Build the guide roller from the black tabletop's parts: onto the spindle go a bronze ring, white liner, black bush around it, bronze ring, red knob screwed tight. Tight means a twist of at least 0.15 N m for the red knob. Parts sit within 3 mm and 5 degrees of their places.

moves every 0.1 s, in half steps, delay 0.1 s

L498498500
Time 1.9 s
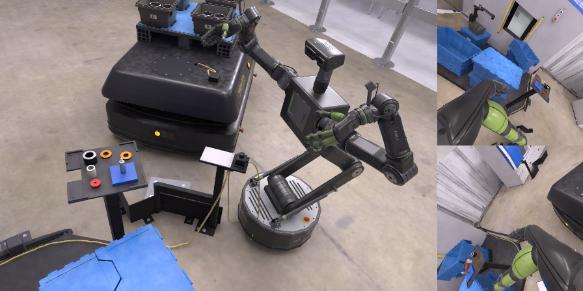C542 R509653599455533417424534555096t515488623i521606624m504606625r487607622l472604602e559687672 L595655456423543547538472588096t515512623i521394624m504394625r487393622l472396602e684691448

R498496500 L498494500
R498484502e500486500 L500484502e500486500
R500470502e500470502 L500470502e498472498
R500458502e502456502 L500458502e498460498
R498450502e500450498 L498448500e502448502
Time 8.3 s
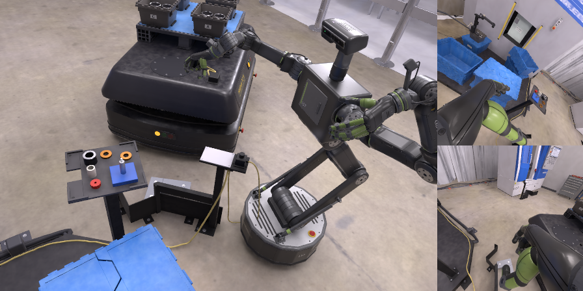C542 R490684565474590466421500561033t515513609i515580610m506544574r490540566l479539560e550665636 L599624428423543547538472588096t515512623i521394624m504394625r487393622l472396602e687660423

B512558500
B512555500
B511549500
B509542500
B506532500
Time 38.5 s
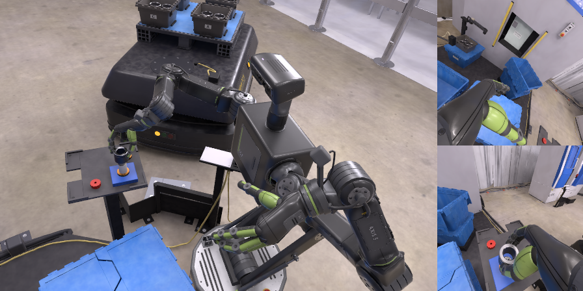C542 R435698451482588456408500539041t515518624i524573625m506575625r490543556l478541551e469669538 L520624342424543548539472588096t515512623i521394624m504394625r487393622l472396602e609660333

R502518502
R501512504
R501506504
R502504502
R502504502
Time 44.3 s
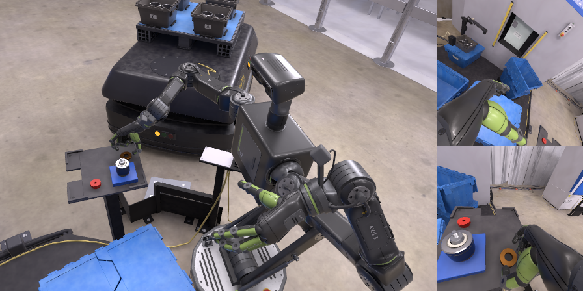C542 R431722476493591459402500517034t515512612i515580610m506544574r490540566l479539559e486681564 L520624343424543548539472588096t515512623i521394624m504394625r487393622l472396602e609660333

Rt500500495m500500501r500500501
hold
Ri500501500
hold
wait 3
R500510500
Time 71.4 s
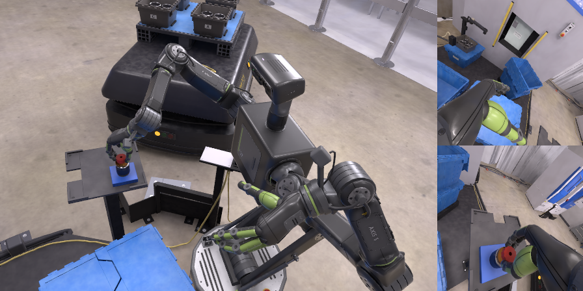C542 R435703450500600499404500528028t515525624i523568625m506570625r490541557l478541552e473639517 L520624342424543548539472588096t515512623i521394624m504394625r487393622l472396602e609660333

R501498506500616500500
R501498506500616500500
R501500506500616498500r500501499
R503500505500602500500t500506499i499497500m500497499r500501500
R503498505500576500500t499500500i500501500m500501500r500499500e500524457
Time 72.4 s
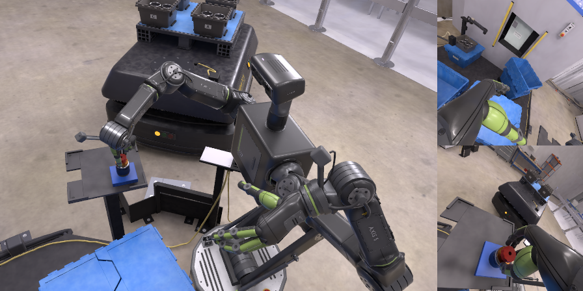C542 R434703451500600499483501599042t516519625i524575625m506576626r490541557l478541551e472643491 L520624342424543548539472588096t515512623i521394624m504394625r487393622l472396602e609660333

R502496500502384500500l501499505
R504496499500384500500r500500502l501499504
R504498501500384500500r500500502
R504498503498384502500r500500502l500500502e507506609
R504498503498384500500t500502500i500499500m500498500r500500503l500500502
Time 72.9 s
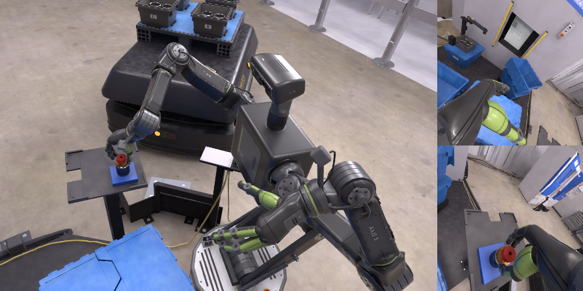C542 R435703451500600500408500540045t515516625i524577625m506577625r490540563l479539558e474636513 L520624342424543548539472588096t515512623i521394624m504394625r487393622l472396602e609659334

R504498503500390500500t500511500i500490500m500495500
R501498504500398502500t499507500m500495500
R501498504498404500500t499505500i500494500m500495500e505544570
R501500504498410500500t500503500i499499500m500494500
R499498504498436500500t500503499i499497499m500498499
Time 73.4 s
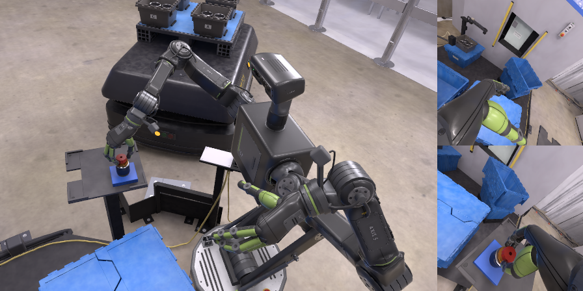C542 R436703451500600501417500444032t515524625i524569626m506572626r490540566l479539560e476645537 L520624342424543548539472588096t515512623i521394624m504394625r487393622l472396602e609660333

R499498504498500500500t501509498i499495499m500496498r500500498l500500498
R500500502498558498500t500512497i499494499m500495498r500500497
R498500500500586498500t500510498m500496499l501500497e494468454
R498500502500596500500m500495499r500500497
R498500502500604500500t501511497i499494498m500494498r500500497l501501497
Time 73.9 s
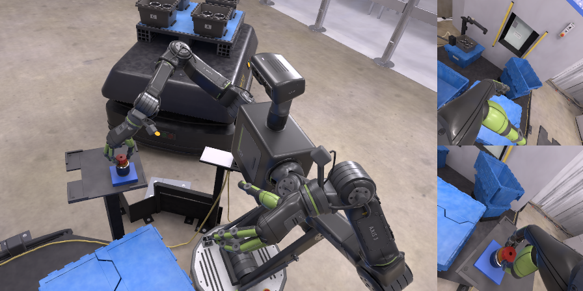C542 R435703450500600500408500461029t515526624i524568626m506571625r490540563l479539557e475645536 L520624342424543548539472588096t515512623i521394624m504394625r487393622l472396602e609660333

R497500504500614500500t501512497i499493498m500493498
R497500504500618500500t501513497r500500497l500500498
R497500504500616498500l500500498e496484387
R499500506500616498500t500513497m500494498r499501497l500500498
R501500508500618500500e500508400
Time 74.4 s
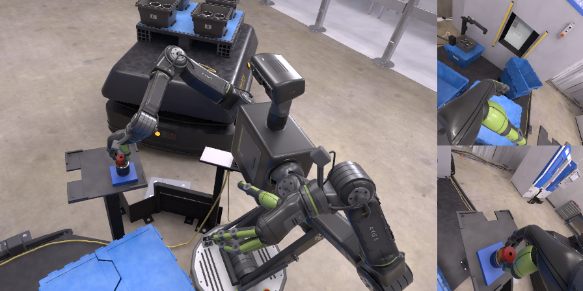C542 R434703450500600499421501561028t515526624i524567625m506570625r491540559l479540553e473638510 L520624342424543548539472588096t515512623i521394624m504394625r487393622l472396602e609659333

R501500508500618500500l500501498
R503498507500614498500t500511497i499495499m500495499r500501499
R503498507500596498500t500505499i500498500m500498500l501500500
R505500507500570500500t500499500i500501500m500501500r500500501l500499501e497522461
R505500505500522500500t500497500i500503500m500503500r500499501
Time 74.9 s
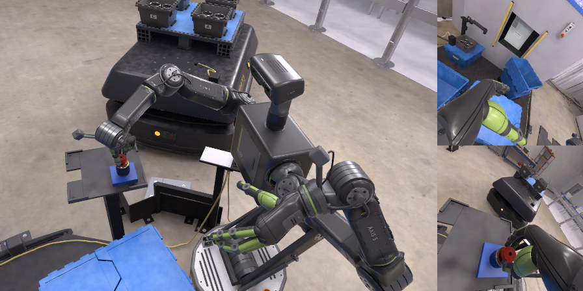C542 R434703451500600500508500600029t516525624i524568625m506571625r490541557l479541552e472644489 L519624342424543548539472588096t515512623i521394624m504394625r487393622l472396602e609659334

R504498503500472500500t500496500i500505500m500505500
R502498502500426500500t499493500i500508500m500505500r500500502l500500502
R500498502500398502500r500500504
R500498500498386502500t499497500i499503500l501499505e510460569
R502496500498384500500r500501504
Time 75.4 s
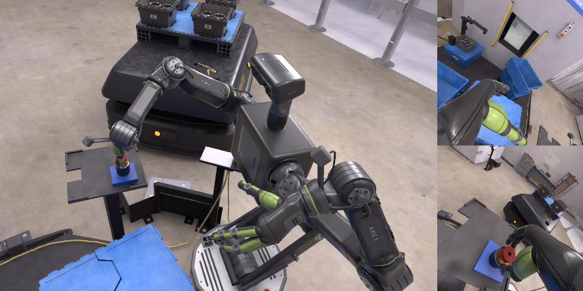C542 R434703451499600500458500591045t515517625i524576625m506576625r490540560l478540554e473640494 L520624342424543548539472588096t515512623i521394624m504394625r487393622l472396602e609660333

R502496500500382500500r500501504l501499504
R502498500500382502500r500500502l500500502
R504498501500384502500r500500502e507510607
R504496503500386500500t500504500i500496500m500497500r500499502l500500501
R503496505500390500500t500502500i500498500m500499500
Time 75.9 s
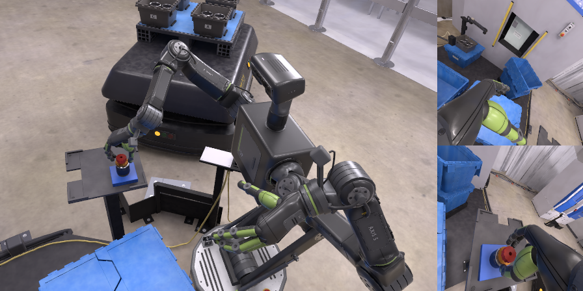C542 R435703450500600500400500505045t515517624i523576625m506576625r490541565l479539559e475637520 L520624342424543548539472588096t515512623i521394624m504394625r487393622l472396602e609660333

R503498505498398500500t500506499i500497499m500497499r500500499l500500499
R501500504498406500500t500505500i500495500m500495500r499500500l500501500e506544566
R499498504498414500500i500496500
R500498502498448500500t500503500i500497500m500501500r500500501l500500501
R498498502498512500500t500504500i500496500m500503500
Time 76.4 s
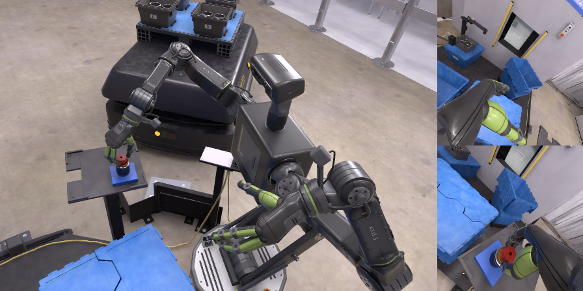C542 R436703451500600500433500426032t515523624i523570625m506572625r490540566l478540560e476648540 L519624342424543548539472588096t515512623i521394624m504394625r487393622l472396602e609660333

R500500502500564500500t500504499i500498499m500497499l501500499
R500500500500588500500t501508498i500497499m500493499r500500497l501500497e491472452
R498498500500598500500t502510498i499496499m500493499
R498498502500608500500t502510498i499494499r500500497l501500497
R498498502500614500500t502512497i499494499m500493498r500500497
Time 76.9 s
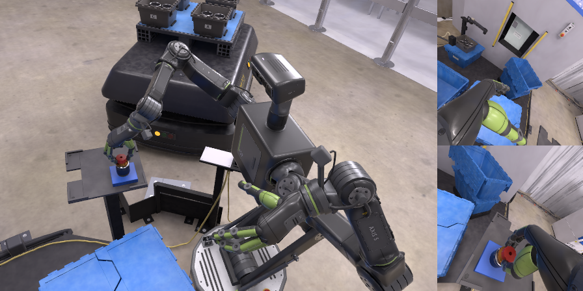C542 R435703450500600500401500483029t515526624i524569625m506571625r490540564l479539557e474643532 L520624342424543548539472588096t515512623i521394624m504394625r487393622l472396602e609660333

R498500502500618500500t501512497r500500497l501500498
R497500504500618498500t501513497i499493499m500493498r500500497l500500498e500480386
R499500506500618498500r500500497l500500498
R499498506500618500500
R501500506500618500500r500501497l500501498
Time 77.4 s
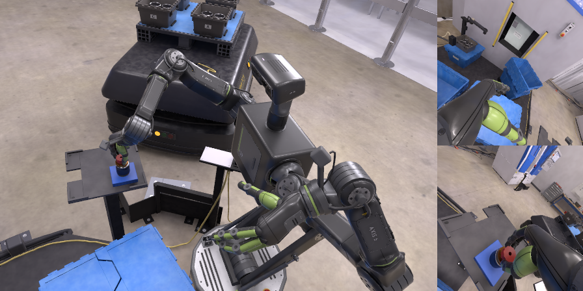C542 R434703451500600499440500580028t516526624i524568625m507570625r490540559l479539554e473638504 L520624342424543548539472588096t515512623i521394624m504394625r487393622l472396602e609660333

R501500506500612498500t500510498i499495499m499495499r500501499e495534426
R503500507500590498500t500504500i500499500m500498500r500500501l501500500
R503500505500566500500t500499500i500502500m500502500l500499501e499522463
R504500503500534500500t500498500i500504500m500504500
Rt500496500i500505500m500506500l500500501
